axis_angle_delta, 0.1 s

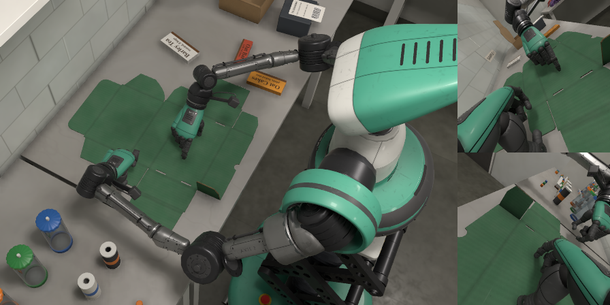R 467 -1 17, 0 -2 -100, -1 100 -2, 52, tips 15 1 124, 15 92 125, 6 43 74, -10 40 66, -21 39 60. L 562 184 43, 2 -15 -99, -11 98 -15, 25, tips 17 -19 106, 16 -75 108, 6 -43 74, -10 -40 66, -22 -39 60. Base. Camera 70 706 1321, 19 -48 -85, -89 -46 6

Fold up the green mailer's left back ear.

right position: -0.1 -0.1 -0.7; rotation: -0.98 0.20 0.05 1.5; gripper: 5.2; thumb: 0.0 0.0 0.1; index: 0.1 0.1 0.0; middle: 0.0 0.0 0.1; little: 0.0 0.0 0.1
left position: 1.7 0.2 -3.5; rotation: 0.98 -0.18 0.09 0.9; gripper: 2.5; thumb: 0.0 0.0 0.0; index: -0.1 0.0 0.0; middle: 0.0 -0.1 0.0; ring: 0.0 0.0 0.0; little: 0.0 0.0 -0.1
base: 0.0 0.0 0.0
